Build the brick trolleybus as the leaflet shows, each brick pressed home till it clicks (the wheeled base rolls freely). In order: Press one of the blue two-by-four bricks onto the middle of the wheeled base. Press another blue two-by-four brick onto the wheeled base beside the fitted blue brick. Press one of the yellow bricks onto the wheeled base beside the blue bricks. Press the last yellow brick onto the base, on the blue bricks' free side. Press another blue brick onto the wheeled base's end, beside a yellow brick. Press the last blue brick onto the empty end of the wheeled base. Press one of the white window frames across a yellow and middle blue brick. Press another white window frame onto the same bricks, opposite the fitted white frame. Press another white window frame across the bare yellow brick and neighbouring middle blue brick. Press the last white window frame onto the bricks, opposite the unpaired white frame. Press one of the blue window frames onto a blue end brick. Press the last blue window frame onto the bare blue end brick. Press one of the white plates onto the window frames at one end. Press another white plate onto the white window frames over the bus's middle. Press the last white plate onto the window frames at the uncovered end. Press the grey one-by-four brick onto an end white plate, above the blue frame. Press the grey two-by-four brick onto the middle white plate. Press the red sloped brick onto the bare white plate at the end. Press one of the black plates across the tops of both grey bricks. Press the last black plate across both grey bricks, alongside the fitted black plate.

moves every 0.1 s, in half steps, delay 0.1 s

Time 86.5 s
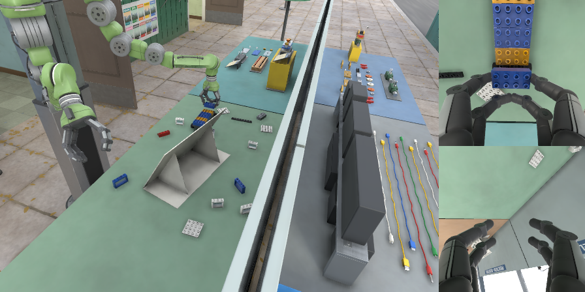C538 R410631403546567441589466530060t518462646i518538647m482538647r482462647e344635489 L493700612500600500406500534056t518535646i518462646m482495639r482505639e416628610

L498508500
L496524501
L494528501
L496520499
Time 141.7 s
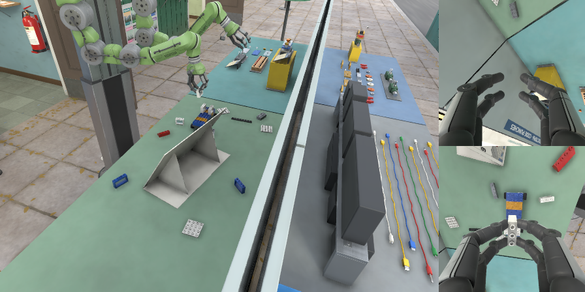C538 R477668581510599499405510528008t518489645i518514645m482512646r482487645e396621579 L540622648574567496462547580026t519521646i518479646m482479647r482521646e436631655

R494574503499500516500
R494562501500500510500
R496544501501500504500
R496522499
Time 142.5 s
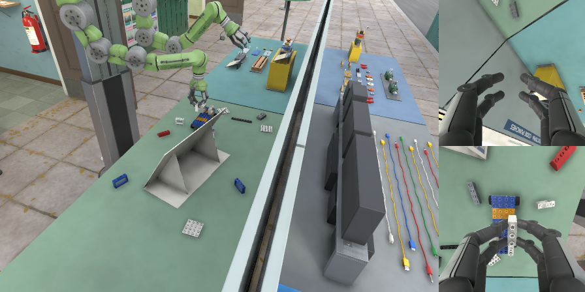C538 R476685582499600499404499528008t518489645i518514645m482512646r482487645e399624579 L539622648574567496462547580026t519521646i518479646m482479647r482521646e436631655

hold
hold
R495504497
R495512493
R495526493
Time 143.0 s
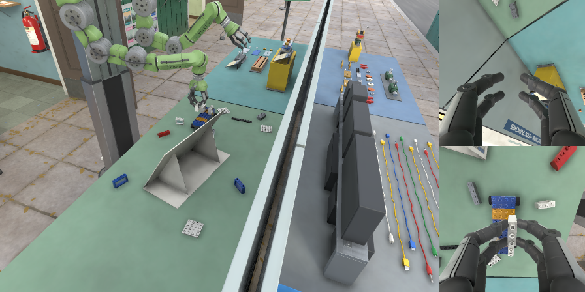C538 R476687581499600499404499528008t518489645i518514645m482512646r482487645e399625579 L540622648574567496462547580026t519521646i518479646m482479647r482521646e436631655

R495536497
R496540501
R498538500
R496526501
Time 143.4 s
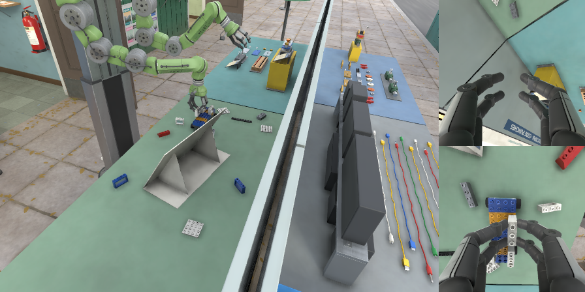C538 R476694581499600499404499528008t518489645i518514645m482512646r482487645e399627579 L539622648574567496462547580026t519521646i518479646m482479647r482521646e436631655

R496512499500500500500
R498504500
R498502500
R494502501
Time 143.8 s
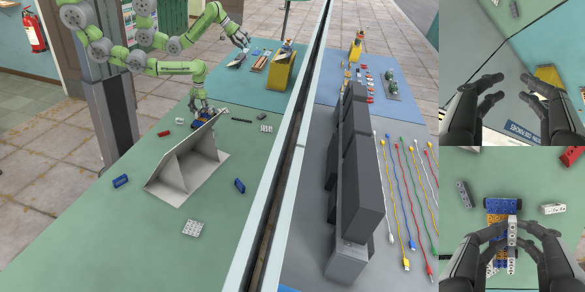C538 R476697581499600499404499528008t518489645i518514645m482512646r482487645e400628579 L539622648574567496462547580026t519521646i518479646m482479647r482521646e436631655

R492502500
R498502498
R502504498t501529482
R498506498
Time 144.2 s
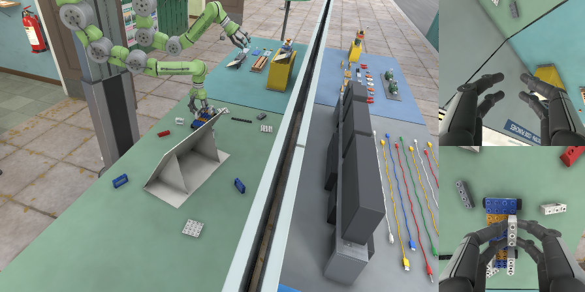C538 R476698581499600499404499528008t518489645i518514645m482512646r482487645e399628579 L539622648574567496462547580026t519521646i518479646m482479647r482521646e436631655

R496508499
R496510499
R496512499
R496510499
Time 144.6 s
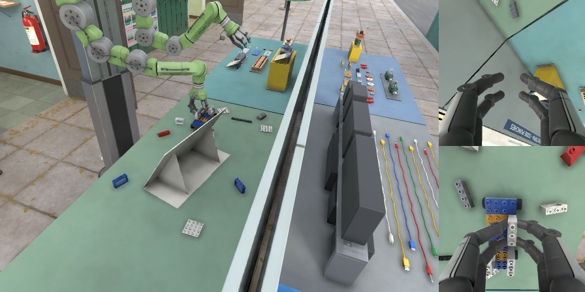C538 R476698581499600499404499528008t519489645i518514645m482512646r482487645e400628579 L539622648574567496462547580026t519521646i518479646m482479647r482521646e436631655

R496512499500500500500
hold
R495510497
R495506497
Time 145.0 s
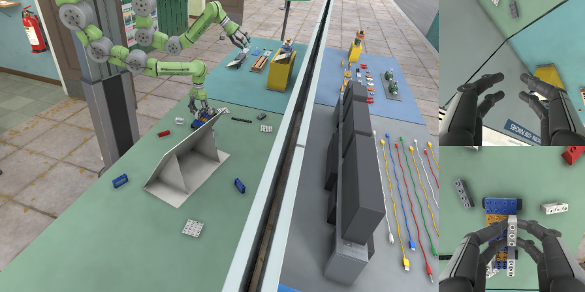C538 R476698581499600500404499528008t519489645i518514645m482512646r482487645e400628579 L539621649574567496462547580026t519521646i518479646m482479647r482521646e436631655

R495500497
hold
R496500499
hold
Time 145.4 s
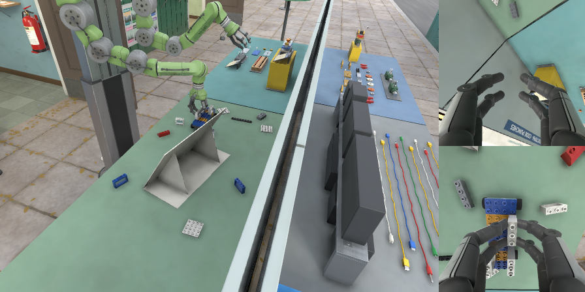C538 R476698581499600500404499528008t519489645i518514645m482512646r482487645e400628578 L540622648574567496462547580026t519521646i518479646m482479647r482521646e436631655

hold
Rt500523488i500465479m500466479r500533482
Rt500508497i500487495m500487495r500512496
Rt500499500i500500501m500500501r500500501
Rt500499500i500501500m500501500r500499500
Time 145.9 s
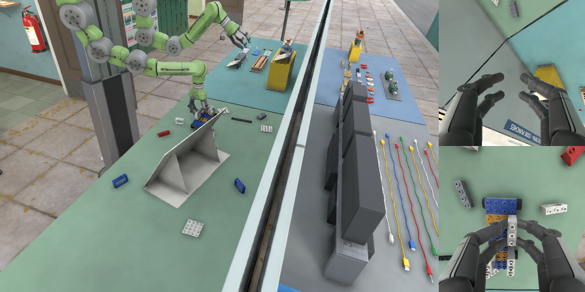C538 R476698581499600500404499528009t519489646i518514645m482512646r482486646e399628578 L539622648574567496462547580026t519521646i518479646m482479647r482521646e436631655

Rt500499499i500501499m500501499r500499499
Rt500499499i500502499m500502499r500499499
Rt500494500i500505500m500507500r500495500
Rt500492500i500507500m500508500r500494500
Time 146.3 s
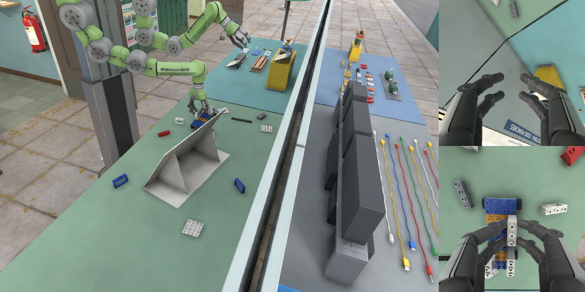C538 R476699581498600499404499528015t519486645i518517645m482515646r482484646e399628578 L540622648574567496462547580026t519521646i518479646m482479647r482521646e436631655

Rt500494501i500504501m500506501
Ri500501501r500498501
R498492498
R498466498
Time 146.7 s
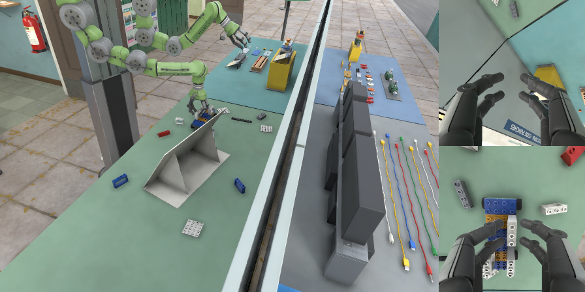C538 R476699581499600499404499528027t519479646i518522646m482522647r482478646e399628578 L539622648574567496462547580026t519521646i518479646m482479647r482521646e436631655

R494442499500506500500t499497500i500503500m500503500r500497500
R473444499500530500500t499495500i500505500m500504500r500496500
R449462499500554500500
R435488498500570500500t500498500
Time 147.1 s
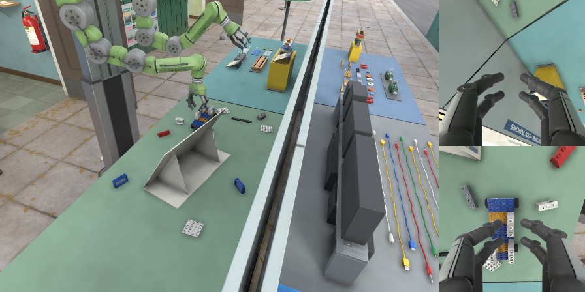C538 R474689581499600499407499537032t518476647i518524647m482524647r482476647e397627578 L540622648574567496462547580026t519521646i518479646m482479647r482521646e436631655

R429510499500576500500
R428524497500578500500
R430526497500578500500e438534497
R433526498500578500500
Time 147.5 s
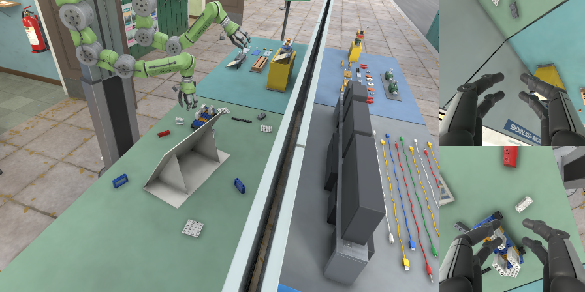C538 R460690581500600500440500580036t518474647i518526647m482526647r482474647e383636578 L539621648574567495462547580026t519521646i518479646m482479647r482521646e436631655

R437526500500576500500
R459530500500570502500
R488532500500560502500
R506536501500542500500
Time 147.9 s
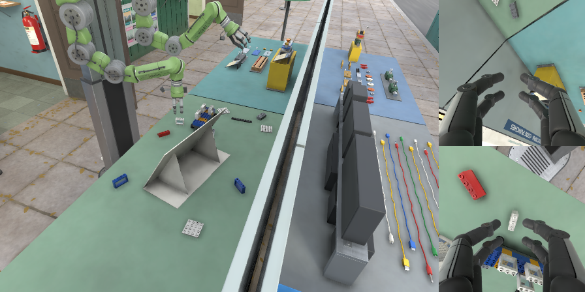C538 R448697580500600500497500600036t518474647i518526647m482526647r482474647e371643577 L539621648574567496462547580026t519521646i518479646m482479647r482521646e436631655

R513534502500526500500
R508520500
R500506500
R496500499 L494496499
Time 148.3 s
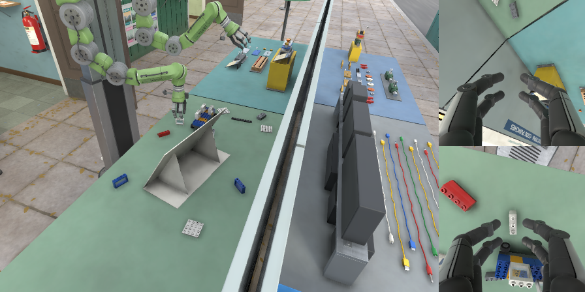C538 R450703581499600500514500599036t518474647i518526647m482526647r482474647e373645578 L540622648574567496462547580026t519521646i518479646m482479647r482521646e436631655

hold
R496500499t500502500i500498500m500498500r500502500
R494512503t500504499i500494498m500493498r500507498
R495524505500500498500t500502500i500498500m500497500r500503500
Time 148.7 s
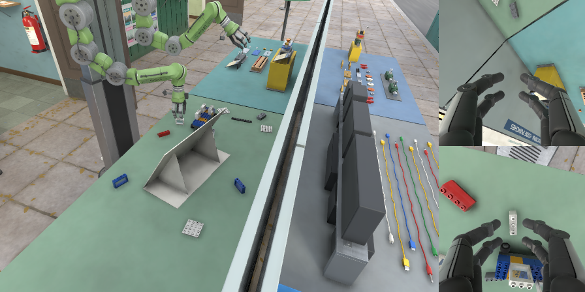C538 R450703581500600500514500599036t518474647i518526647m482526647r482475647e373645578 L539621648574567496462547580026t519521646i518479646m482479647r482521646e436631655

R494528503t500503499i500495499m500495499r500505499
R496526501t500510497i500486496m500486495r500514495
R496520499t500501500i500498500m500498500r500502500
R496514499i500503502m500505502r500495502
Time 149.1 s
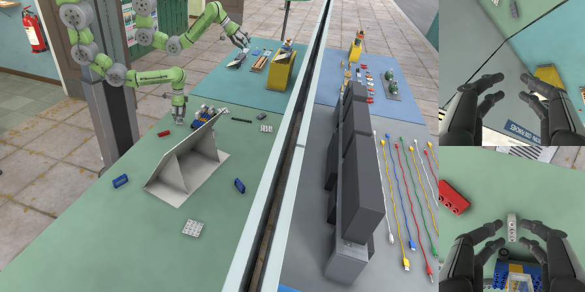C538 R449709581500600500514500599022t518480645i518519645m482517645r482483645e372647578 L540622648574567496462547580026t519521646i518479646m482479647r482521646e436631655

Rr500491503
Rt500498501i500504501
R498498500r500498500
Rt500504501i500495500m500495500r500505500
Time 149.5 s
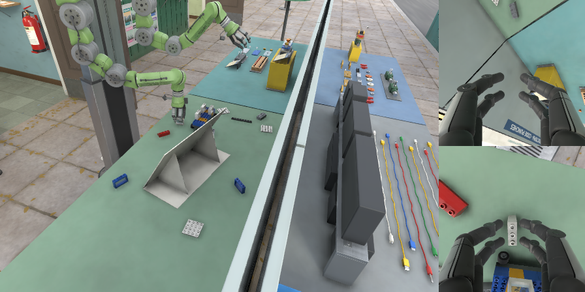C538 R449710581500600500514500599028t518478646i518522647m482522647r482478647e371647578 L539622648574567496462547580026t519521646i518479646m482479647r482521646e436631655

Ri500495500
Rt500505500i500495500m500494500r500505500
Rt500506500i500495500m500494500r500505500
Rt500506500i500495500m500494500r500505500
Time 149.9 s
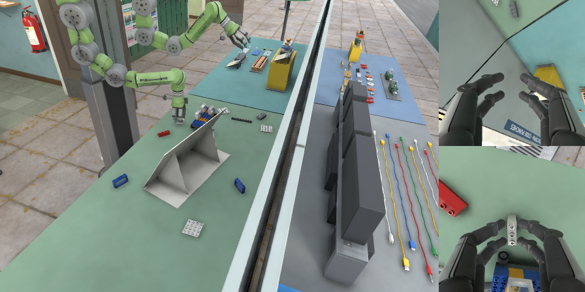C538 R449710581500600500514500599018t518483647i518517647m482516647r482483647e371647578 L539622648574567496462547580026t519521646i518479646m482479647r482521646e436631655

Rt500506500i500495500m500494500r500505500
Rt500506498i500491497m500491497r500508497
Rt500519490i500473486m500473485r500526486
Rt500529482i500459472m500459471r500540473
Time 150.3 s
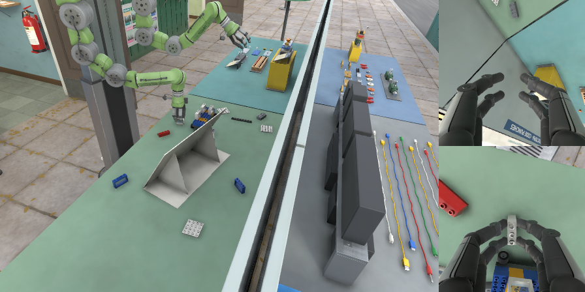C538 R449710581500600500514500599011t518487647i518514647m482513647r482486647e371647578 L539622648574567496462547580026t519521646i518479646m482479647r482521646e436631655

Rt500532479i500455467m500456467r500544468
R498494500i500456468
R498488500r500542470
R498472498
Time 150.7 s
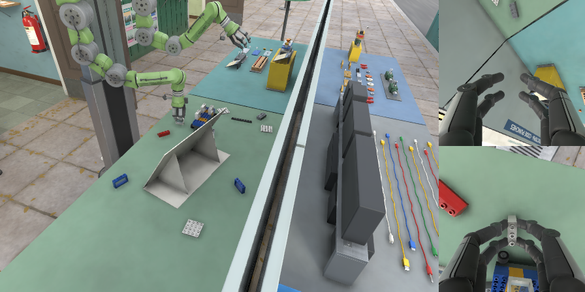C538 R449710581500600500514500599008t518489646i518513646m482512646r482488645e372647578 L539622648574567496462547580026t519521646i518479646m482479647r482521646e436631655

R498452498t500530481
R498440500
R498442500
R496458501
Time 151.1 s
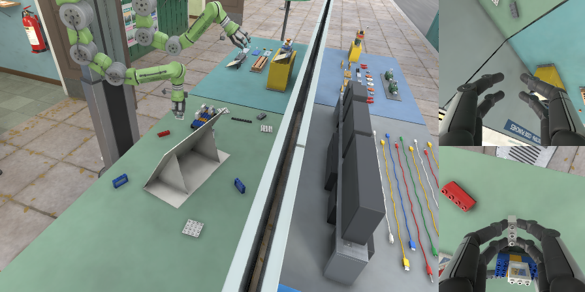C538 R449700581501600500514500599008t518489646i518513646m482512646r482487645e372645578 L539622648574567496462547580026t519521646i518479646m482479647r482521646e436631655

hold
hold
hold
R498498498
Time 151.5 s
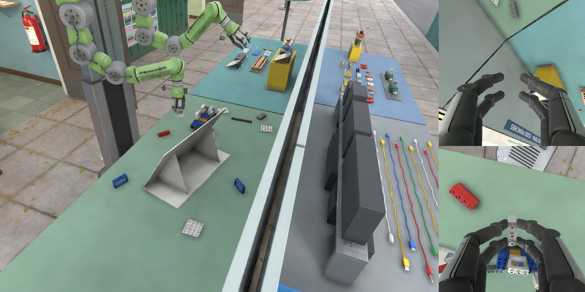C538 R449696581500600500514500599008t518489646i518513646m482512646r482487645e372643578 L539622648574567496462547580026t519521646i518479646m482479647r482521646e436631655

R498494498
R498476498
R498456500
R498434500
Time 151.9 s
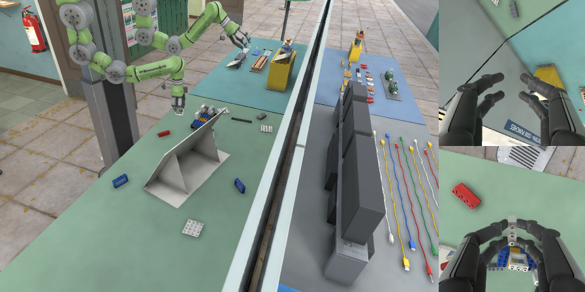C538 R449693581501600500514500599008t518489646i518513646m482512646r482487645e372643578 L539622648574567496462547580026t519521646i518479646m482479647r482521646e436631655

R496426501
R496450501
R498482500
R498498498
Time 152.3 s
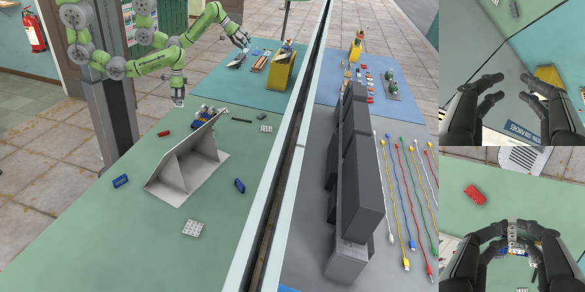C538 R449681581501600500514500599008t518489646i518513646m482512646r482487645e374638578 L539622648574567496462547580026t519521646i518479646m482479647r482521646e436631655

hold
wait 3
R496500501
hold
hold
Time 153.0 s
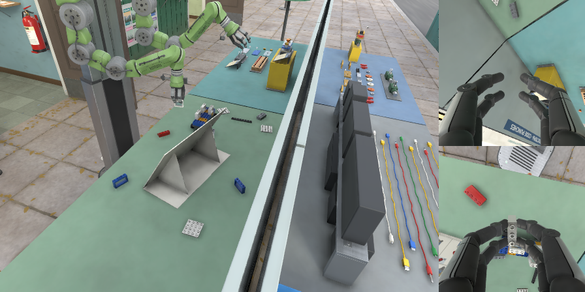C538 R449681581500600500514500599008t518489646i518513646m482512646r482487645e374638578 L539622648574567496462547580026t519521646i518479646m482479647r482521646e436631655

hold
B504501500
B513505501
Ri500456467r500542471 B522510502
R506502497 B526512502
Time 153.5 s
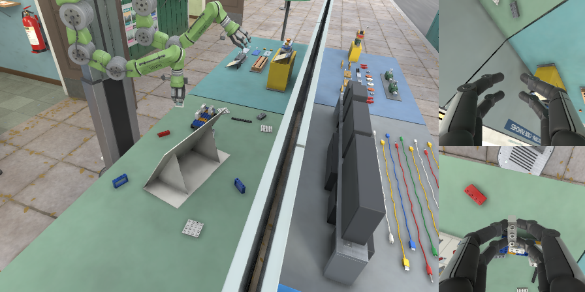C538 R450681581501600500513500599008t518489646i518513646m482512646r482487645e376638577 L540621648574567496462547579026t519521646i518479646m482479647r482521646e438631654

B521509502
hold
hold
hold
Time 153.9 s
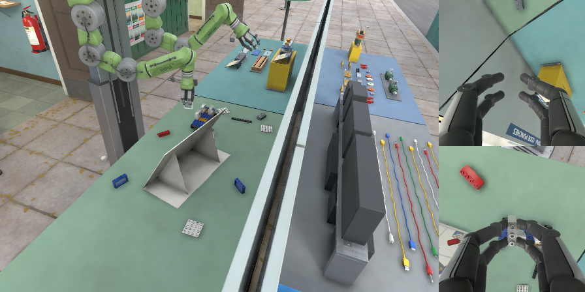C538 R463682579499600500513500599008t518489646i518513646m482512646r482487646e386638576 L554624647573568496461547579026t519521646i518479646m482479647r482521646e447631653

hold
hold
hold
hold
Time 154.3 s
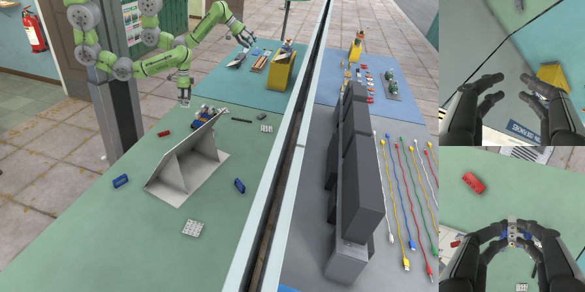C538 R458680580501600500513500599008t518489646i518513646m482512646r482487646e384638576 L547620648575567496462548579026t519521646i518479646m482479647r482521646e446631653

hold
hold
hold
R504494499500480500500 L488492500
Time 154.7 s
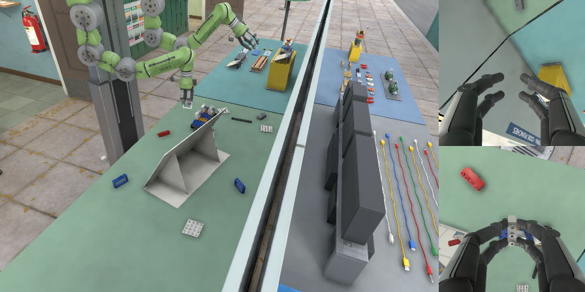C538 R461682579500600500513500599008t518489646i518513646m482512646r482487646e385638576 L551622647574567496461547579026t519521646i518479646m482479647r482521646e446631653

R524496498500458500500
R542498494500440500500
R550498493500428500500
R552494494500422500500
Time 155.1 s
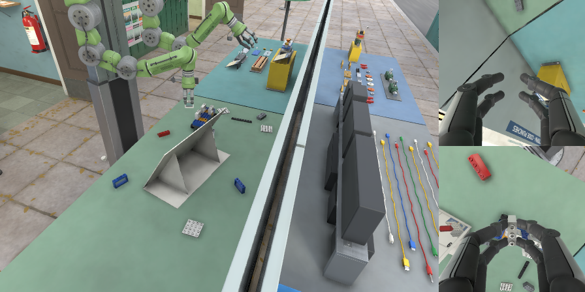C538 R465681579500600500486500599008t518489646i518513646m482512646r482487646e390635576 L550621647574567496462547579026t519521646i518479646m482479647r482521646e446631653

R548492497500420500500
R544492496500420500500
R544494494500422500500
R542500496502428500500
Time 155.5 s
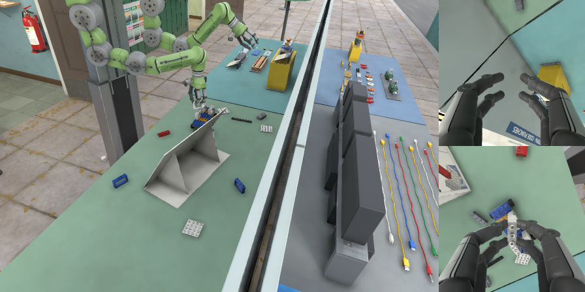C538 R477680578498600500432499574008t518489646i518513646m482512646r482487646e401628576 L550622647574567496461547579026t519521646i518479646m482479647r482521646e446631653

R538508497502436500500
R528520495500454498500
R516526497500472498500
R504518499
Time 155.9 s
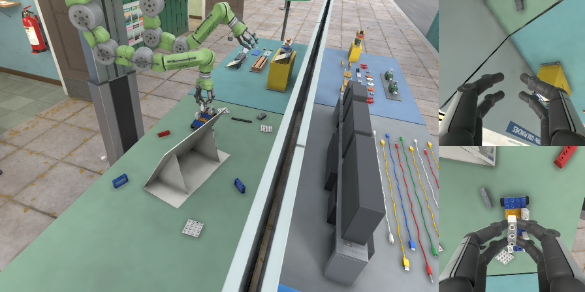C538 R485682577498600500407498536008t518489646i518513646m482512646r482487646e409623575 L550622647574567496461547579026t519521646i518479646m482479647r482521646e446631653

hold
R496498499500500498500
hold
hold
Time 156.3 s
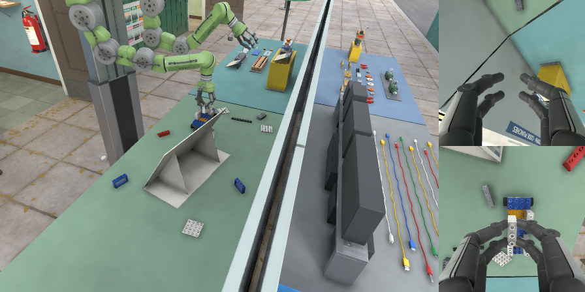C538 R486685577498600499405499531008t518489646i518513646m482512646r482487646e410624575 L550622647574567496461547579026t519521646i518479646m482479647r482521646e446631653

hold
R500504498502500500500
R501512496
R501526496502500500500
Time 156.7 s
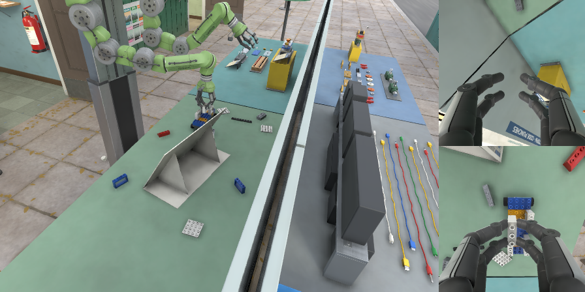C538 R486685577499600500405499530008t518489646i518513646m482512646r482487646e410624575 L550622647574567496461547579026t519521646i518479646m482479647r482521646e446631653

R498536498
R496542501
R496540501
R498526500
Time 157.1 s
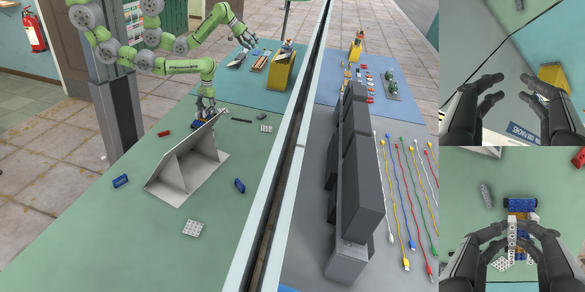C538 R487694577498600501405498530008t518489646i518513646m482512646r482487646e411627575 L550622647574567496461547579026t519521646i518479646m482479647r482521646e446631653

R498512500
R496506499
R496504499
R494502499
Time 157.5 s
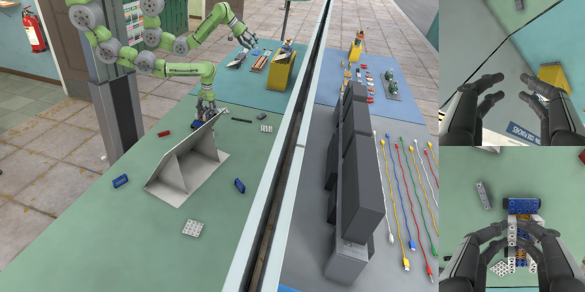C538 R487697577499600501405498530008t518489646i518513646m482512646r482487646e411628575 L550622647574567496461547579026t519521646i518479646m482479647r482521646e446631653

R494502501
R498504500
R502504498
R498508498
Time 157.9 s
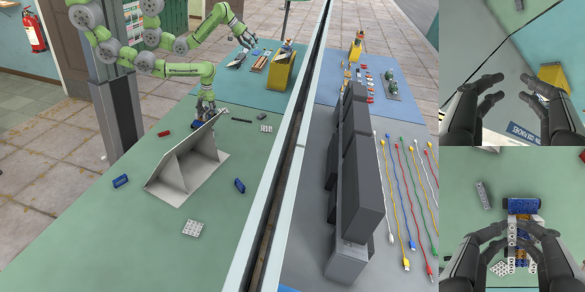C538 R487697577499600501405499530008t518489646i518513646m482512646r482487646e411628575 L550622647574567496461547579026t519521646i518479646m482479647r482521646e446631653

R496508499
R494510499
R494514499
R496512499
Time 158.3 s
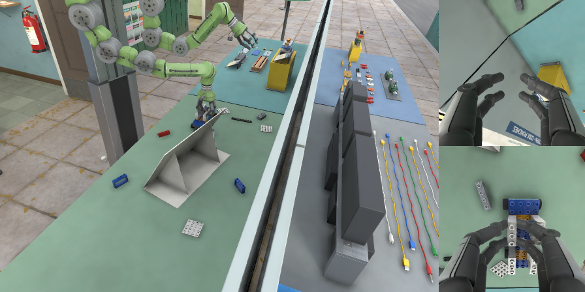C538 R487698577499600501405499531008t518489646i518513646m482512646r482487646e411628575 L550622647574567496461547579026t519521646i518479646m482479647r482521646e446631653

R496512499
hold
hold
R496506499
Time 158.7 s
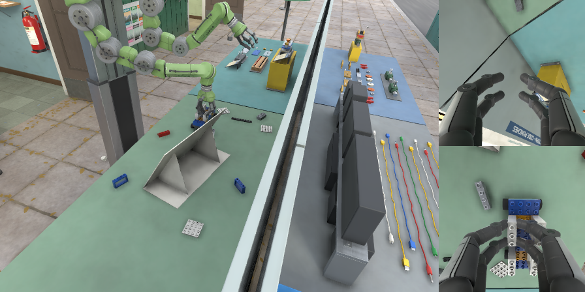C538 R487698577499600501405499531008t518489646i518513646m482512646r482487645e411628575 L550621647574567496462547579026t519521646i518479646m482479647r482521646e446631653

R496500499 L500500498
R496500499
hold
hold
